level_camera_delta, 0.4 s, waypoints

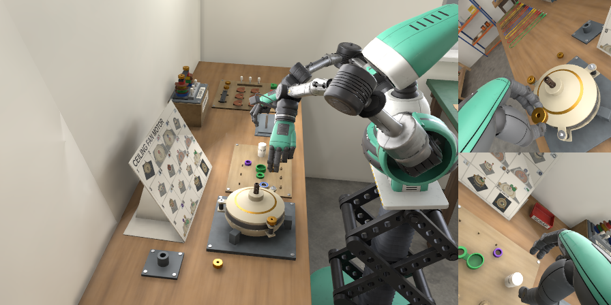R 163 775 1490, 0 100 -1, -100 0 9, 56, tips 15 11 124, 24 82 125, 7 82 126, -10 40 66, -21 39 60. L 161 748 1159, -1 100 -1, 19 1 98, 18, tips 16 -30 124, 24 -65 126, 6 -62 125, -10 -43 56, -22 -42 51. Base. Camera 926, 2 52 85, 100 -3 0

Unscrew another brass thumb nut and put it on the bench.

R500500499500500500501t500500500i500500500r500500499l500500500 L464509409499585499485t501481494i498512496m499507498r500501500l501500500 B500500500
